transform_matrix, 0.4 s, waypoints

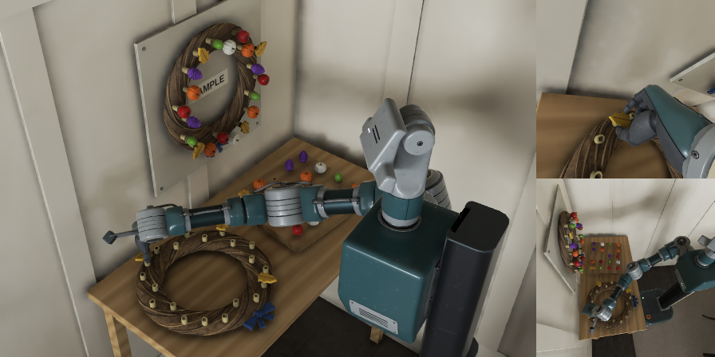R 705 60 79, 3 -1 -100, 82 -58 3, 17, tips 14 24 124, 15 69 126, 7 44 66, -10 42 58, -22 40 53. Base. Camera -247 903 1317, 43 -65 -62, -83 -56 0
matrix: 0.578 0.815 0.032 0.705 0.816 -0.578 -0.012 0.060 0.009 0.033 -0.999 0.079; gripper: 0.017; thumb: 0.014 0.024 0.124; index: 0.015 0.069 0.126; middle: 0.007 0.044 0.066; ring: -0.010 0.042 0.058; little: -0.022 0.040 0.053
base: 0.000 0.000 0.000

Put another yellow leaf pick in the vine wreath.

matrix: 0.578 0.816 0.032 0.705 0.816 -0.578 -0.013 0.060 0.008 0.034 -0.999 0.075; gripper: 0.002; thumb: 0.015 0.031 0.123; index: 0.016 0.062 0.125; middle: 0.007 0.044 0.067; little: -0.022 0.040 0.052
